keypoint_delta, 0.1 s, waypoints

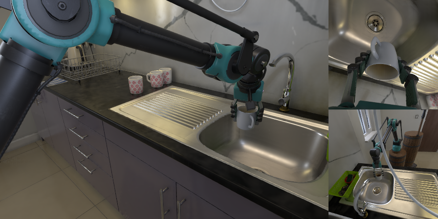R 280 360 697, 17 92 35, -90 0 44, 65. Camera 441, -2 41 91, 100 5 0

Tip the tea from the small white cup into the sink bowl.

R537504440492502498511502495
